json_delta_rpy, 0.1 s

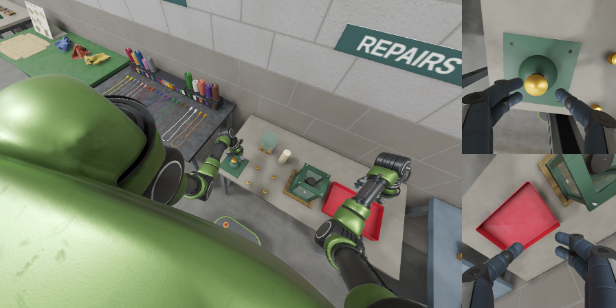R 598 -392 290, 16 -5 -99, 54 84 5, 46, tips 0 -32 146, 12 31 146, -12 31 147. L 500 268 95, 0 4 -100, 2 -100 -4, 46, tips 0 32 146, 12 -31 147, -12 -31 147. Base. Camera 91 35 1018, 40 26 -88, 54 -84 0

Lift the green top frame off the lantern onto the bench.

{"right": {"position": {"x": 0.1, "y": 5.5, "z": -1.7}, "rotation": {"roll": 1.5, "pitch": -4.8, "yaw": -4.8}}, "left": {"position": {"x": 1.2, "y": -8.9, "z": 21.5}, "grip": 0.37}}
